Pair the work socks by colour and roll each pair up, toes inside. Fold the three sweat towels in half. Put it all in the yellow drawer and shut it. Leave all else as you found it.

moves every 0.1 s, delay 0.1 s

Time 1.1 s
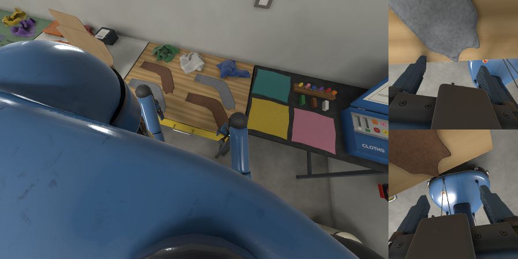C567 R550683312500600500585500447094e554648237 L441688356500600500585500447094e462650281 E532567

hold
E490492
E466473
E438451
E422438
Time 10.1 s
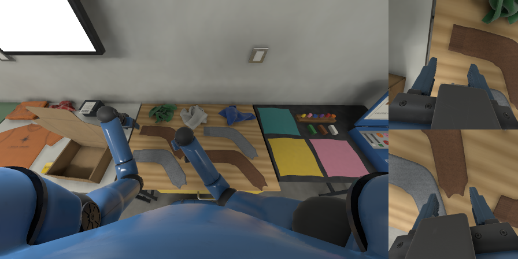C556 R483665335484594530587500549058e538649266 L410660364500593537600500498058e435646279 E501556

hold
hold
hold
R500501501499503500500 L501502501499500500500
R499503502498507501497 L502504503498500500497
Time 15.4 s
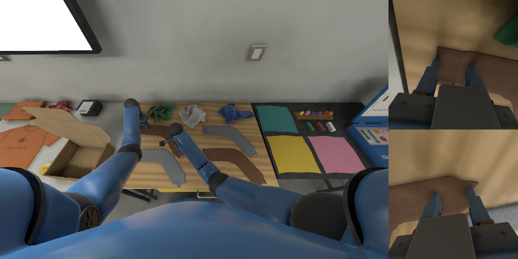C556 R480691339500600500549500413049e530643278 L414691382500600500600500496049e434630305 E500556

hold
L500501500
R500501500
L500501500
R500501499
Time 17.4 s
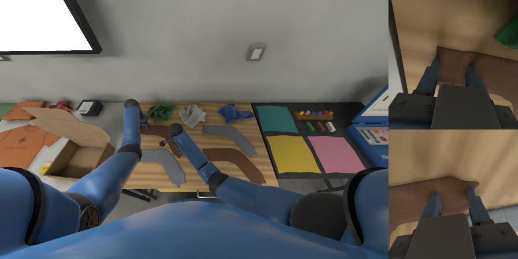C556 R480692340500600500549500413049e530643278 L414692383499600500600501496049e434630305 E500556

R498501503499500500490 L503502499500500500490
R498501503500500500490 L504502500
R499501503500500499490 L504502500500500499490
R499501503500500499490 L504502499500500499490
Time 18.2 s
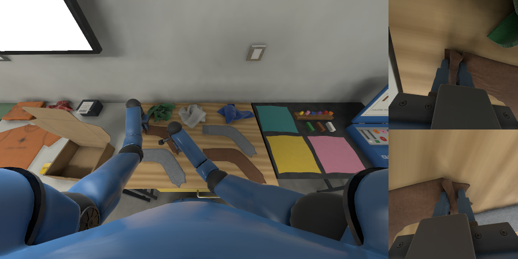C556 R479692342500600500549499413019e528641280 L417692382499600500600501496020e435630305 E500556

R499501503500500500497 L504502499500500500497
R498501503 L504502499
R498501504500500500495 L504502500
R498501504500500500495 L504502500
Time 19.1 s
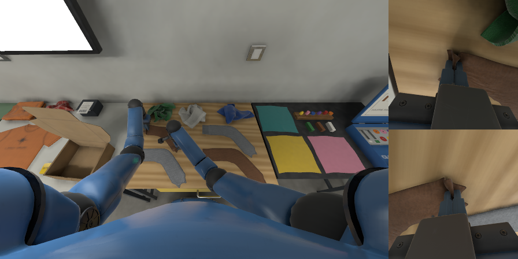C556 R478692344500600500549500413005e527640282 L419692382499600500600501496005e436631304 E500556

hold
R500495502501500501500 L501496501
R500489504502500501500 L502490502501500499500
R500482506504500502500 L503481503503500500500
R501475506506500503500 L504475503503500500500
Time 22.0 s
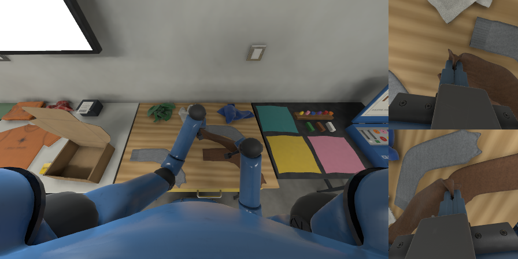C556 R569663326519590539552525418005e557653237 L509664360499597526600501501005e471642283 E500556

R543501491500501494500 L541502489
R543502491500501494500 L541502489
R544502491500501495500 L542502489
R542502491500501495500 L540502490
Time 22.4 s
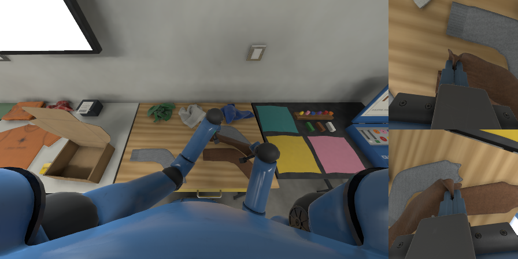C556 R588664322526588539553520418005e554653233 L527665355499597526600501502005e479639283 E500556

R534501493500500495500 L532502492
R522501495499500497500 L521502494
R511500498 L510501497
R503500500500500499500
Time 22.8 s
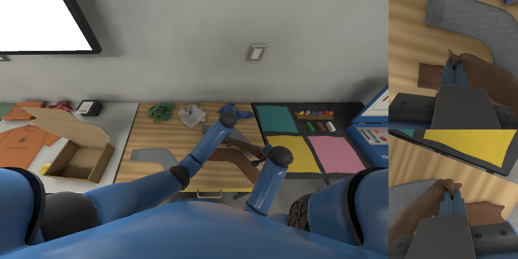C556 R602665319531587538554517417005e551653235 L540666352499597526600501502005e487636283 E500556

hold
hold
hold
hold
hold
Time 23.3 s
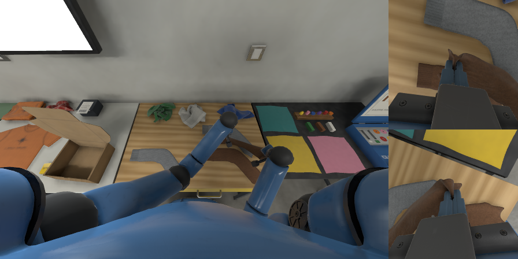C556 R602665319531587538554517418005e551653235 L540666352499597526600501502005e487636283 E500556

hold
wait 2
R498502496499500501500 L499502497499499500500
R496506492497500502500 L497505493498499500500
R495509488495499503500 L495509489497500500500
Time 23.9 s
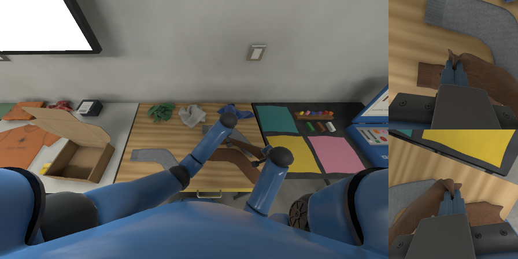C556 R601666317530588536554516417005e551653234 L539668350499597524600501502005e486637283 E500556

R493512485493499504500 L493512487496500500500
R492514484492499505500 L492514486496500500500
R492515484492499505500 L493514487496500499500
R492515485492499505500 L493515487495500499500
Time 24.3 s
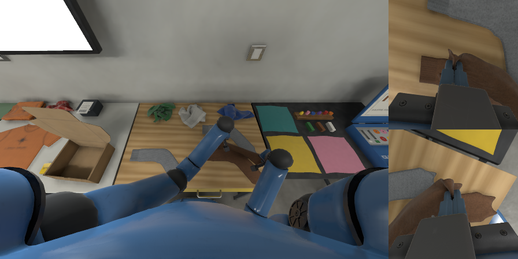C556 R598671312524593528554511417005e550652233 L536673345499598519600501502005e484639281 E500556

R492516485492499506500 L493515487495500500500
R492516486492500506500 L493515486494500500500
R492516487492500506500 L494515487494500500500
R493517488492499506500 L494516488495500500500
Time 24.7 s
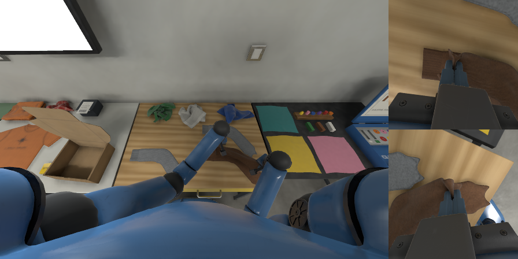C556 R594678305515597517554506416005e549652232 L533679339500599511600500502005e480642278 E500556

R494517489492499507500 L494517490495499500500
R494517491492500507500 L495517491495499500500
R495517492492500506500 L496517492495500500500
R497513494494500505500 L498514494496500500500
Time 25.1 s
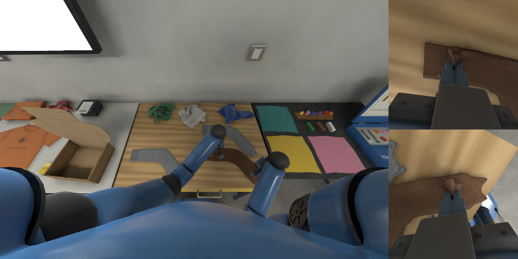C556 R592686301505600505554501416005e549652233 L531687335499600503600501503005e478643276 E500556

R498509496496500504500 L499509496497500500500
L499504498
R499501500
hold
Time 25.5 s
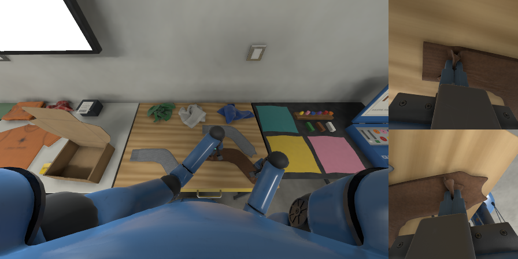C556 R591690299500600500554500416005e550653234 L530691334499600500600501503005e477643276 E500556

hold
R502500498500500500510 L498500500500500500505
R503501496500500500516 L496500500500500500515
R503501495 L494500500
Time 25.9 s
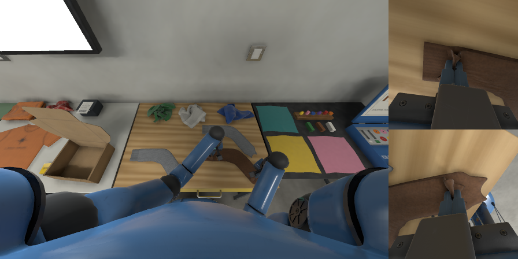C556 R591690299500600500554500416005e550652234 L530691334499600500600501503005e477644276 E500556

R503500496500500500526 L494500500500500500526
R502500496 L495500500
R502501495500500500537 L495500500500500500525
R503501495 L495500499
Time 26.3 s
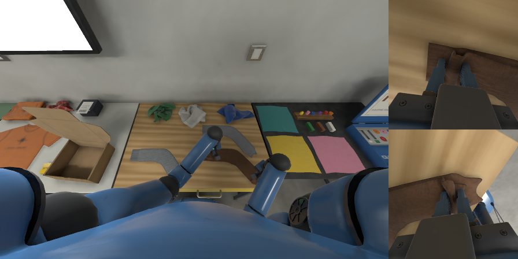C556 R592690297500600500554500416024e549652234 L528691334500600500600500503037e475644275 E500556

R503500496500500500520 L495500499500500500510
R503500496 L495499500
R503501496 L495499500
L497500500
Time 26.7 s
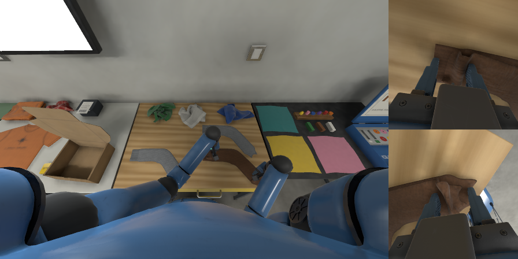C556 R594691295500600500554500416052e548652233 L525691334500600500600500503051e474645274 E500556

R500500499
hold
hold
R506494501501500498500 L500495501501500500500
R513488504503500497500 L500489502502500500500
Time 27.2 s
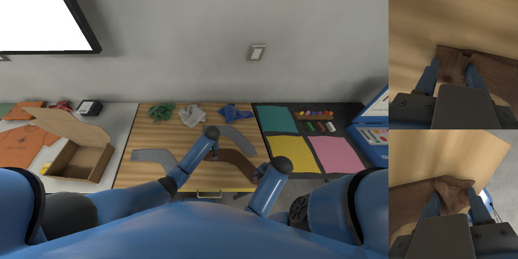C556 R594690295501600500554500416052e548652233 L525691334500600500600500503051e473645274 E500556

R517484509505500496500 L500484504503501500500
R518482514507500495500 L500482507504501500500
R513484518507500495500 L500484512504500500500
R505489522506501497500 L500487517504500500500
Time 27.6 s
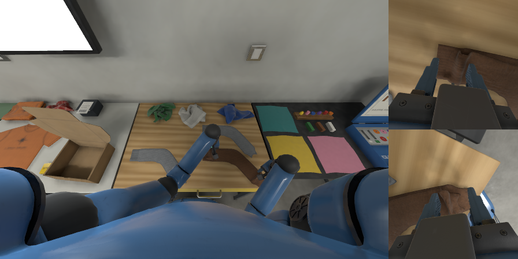C556 R602683300507599509554503416052e550653237 L525684336500600505600500502051e474645275 E500556

R496493528504501501500 L501490529504501500500
R490496534503502504500 L502493541503501500500
R488498538501502504500 L503495548503501500500
R488500538499502504500 L503498548503501500500
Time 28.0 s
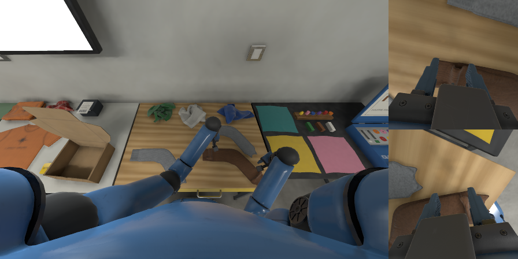C556 R600681311506599514553509415052e555653242 L525680348500600510600500501051e477641282 E500556

R489502536497502503500 L503502543502501500500
R491505534494501502500 L502505539
R493509533493501502500 L502510537500501500500
R494511532494501502500 L502513535
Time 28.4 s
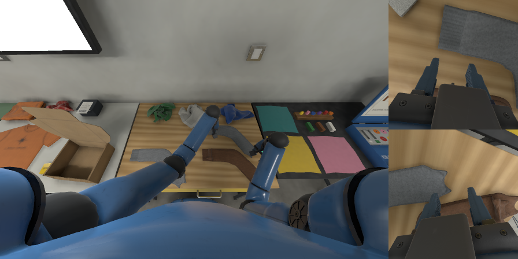C556 R595682329502600507550505414052e563652259 L527681370500599512600500500051e483628298 E500556

R495510525495501501500 L501512527
R497507517496501501500 L501509517
R498503508 L501505507
L500501502
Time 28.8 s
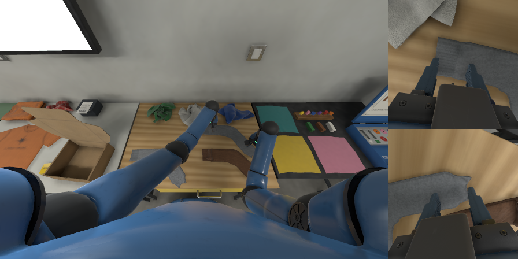C556 R593686338500600499549499413052e565650267 L527686379500599511600501499051e485621304 E500556

R500499499 L500499499501501500500
hold
L500501500500500500500
hold
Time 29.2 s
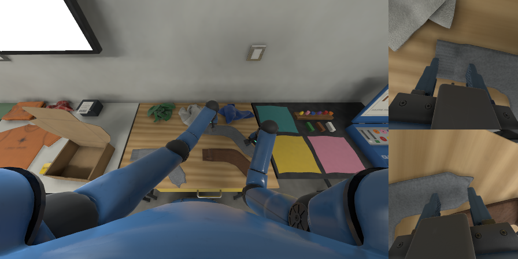C556 R593686339500600500549500413052e565650268 L527686380500599512600500498051e486620305 E500556

hold
R501502499500500500496 L498502500500500500496
R501505498500500500491 L497505500500500500491
R501507498 L496507501
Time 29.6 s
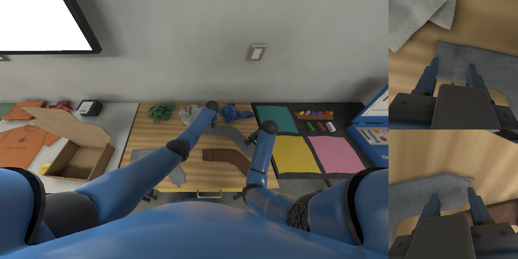C556 R593687339500600500549500413052e565650267 L527687380500599512600500498051e486620305 E500556

R501508498500500500490 L496508502500500500490
R501508499 L498507501
R500507499 L500506500
R500505500 L500505500
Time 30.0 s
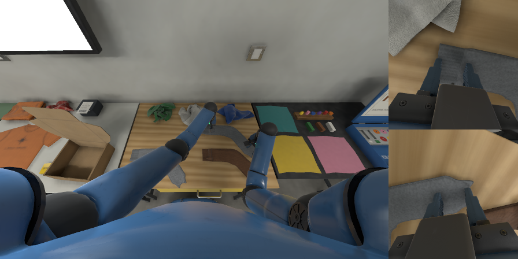C556 R594691338500600499549499413042e565650266 L526690381500599512600500498041e485620306 E500556

R500503500 L500504500
R500502500
hold
L500502500
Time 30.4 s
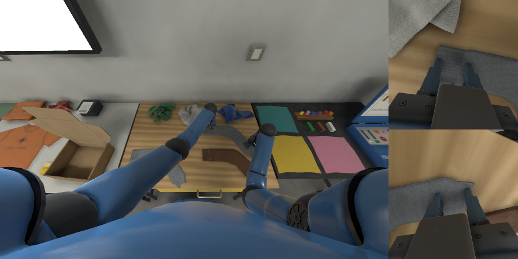C556 R594692338500600500549500413042e565650266 L526692381500599512600500498041e486619307 E500556

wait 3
R499501501500500500492 L501502500500500500492
R498501502500500500490 L502502500500500500490
R498501503500500500490 L503502499500500500490
R499501503 L503502499
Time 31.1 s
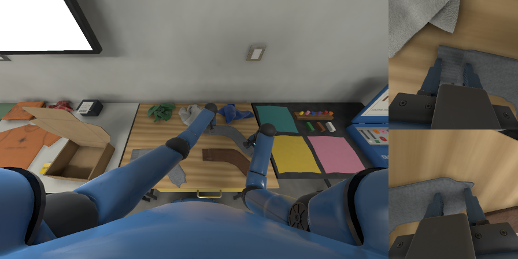C556 R594692339500600500548500413034e565651266 L526692381500599512600501498034e486619307 E500556

R499501503499500500490 L503502500500500500490
R499501503500500500490 L504502500500500500490
R499501503500500499495 L503502500500500500495
R499501503500500500490 L503502500500500500490
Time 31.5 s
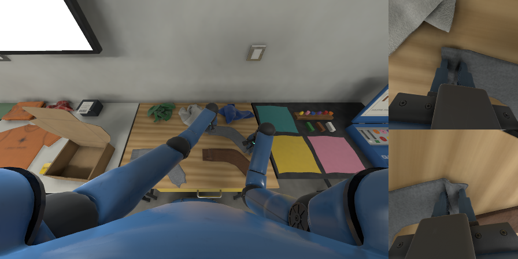C556 R593692340501600500548500412017e565650267 L528692381500599512600501498017e487617308 E500556

R499501503 L503502500
R499501503500500500496 L503502500500500500495
R498501503 L503502500
R498501503500500500495 L503502500
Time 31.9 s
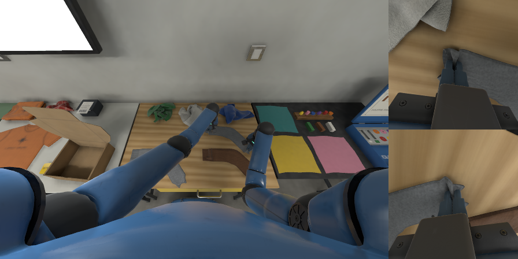C556 R592692341500600500548500412005e565650268 L529692381500599512600501499005e488616308 E500556

R499501504 L504502499
R499501504 L503502499
L502502500
hold
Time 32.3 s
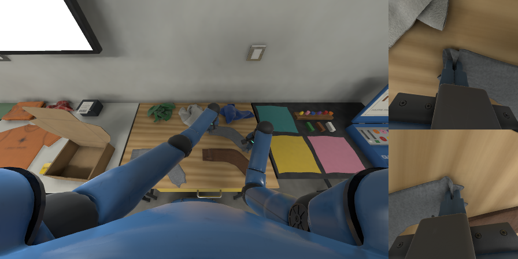C556 R592692342500600500548500412004e565650269 L530692381499599512600501499005e489615308 E500556

hold
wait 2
R500496502502500499500 L502496500
R501489503504500499500 L504489501501500500500
R501481504506500498500 L504481501502500500500
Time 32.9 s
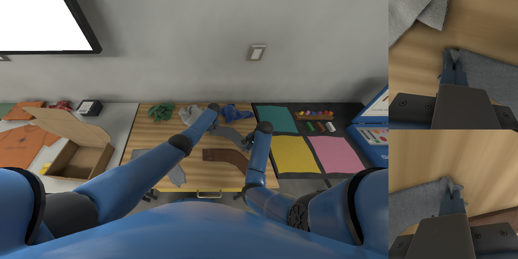C556 R592691342501600501548500412004e565650268 L530691381500599512600501498005e489615308 E500556

R501474503508500498500 L502475501502500500500
R499471502509500498500 L500471501503500500500
R496469500510500499500 L497469499503500500500
R489466497510500501500 L489466497502500500500
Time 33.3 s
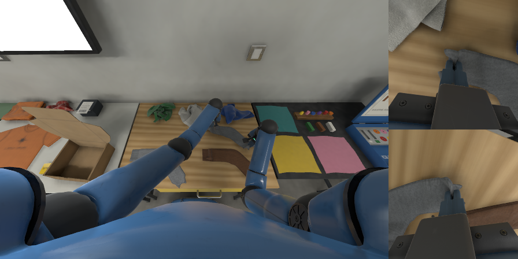C556 R592679344504599514548511413004e564651265 L531679382500599516600501498005e487620305 E500556

R481465494510500503500 L481465495502500500500
R475471492510499503500 L475470493503500500500
R472477492509499503500 L471477491503500500500
R468487491506499505500 L468487491502500500500
